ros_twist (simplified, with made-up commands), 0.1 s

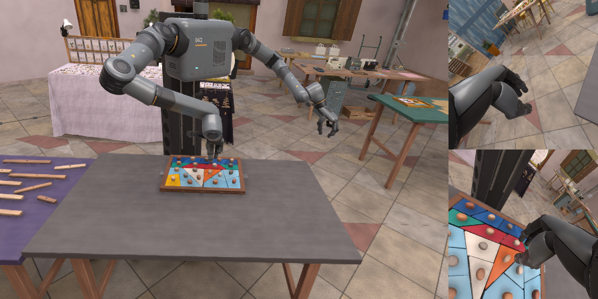R 314 -120 94, 0 0 -100, -61 79 0, 28, tips 17 25 124, 26 69 125, 6 69 124, -13 40 64. L 532 440 151, 1 0 -100, -96 -28 -1, 27, tips 17 -25 123, 25 -68 125, 6 -69 125, -13 -40 67. Base. Camera 1042 -734 674, -64 60 -49, 66 75 6

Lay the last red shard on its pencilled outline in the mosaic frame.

right_twist: {linear: {x: 0.134, y: -0.205, z: 0.073}, angular: {x: 0.00, y: 0.05, z: -0.82}}
right_gripper: {position: 0.048}
right_thumb: {thumb_x: 0.000, thumb_y: -0.041, thumb_z: -0.002}
right_index: {index_x: 0.005, index_y: 0.035, index_z: 0.000}
right_middle: {middle_x: 0.000, middle_y: 0.038, middle_z: -0.003}
right_ring: {ring_x: 0.000, ring_y: 0.000, ring_z: 0.000}
left_twist: {linear: {x: 0.000, y: 0.000, z: 0.000}, angular: {x: 0.00, y: 0.00, z: 0.00}}
left_gripper: {position: 0.027}
left_thumb: {thumb_x: 0.000, thumb_y: 0.000, thumb_z: 0.000}
left_index: {index_x: 0.000, index_y: 0.000, index_z: 0.000}
left_middle: {middle_x: 0.000, middle_y: 0.000, middle_z: 0.000}
left_ring: {ring_x: 0.000, ring_y: 0.000, ring_z: 0.000}
cmd_vel: {linear: {x: 0.000, y: 0.000}, angular: {z: 0.00}}
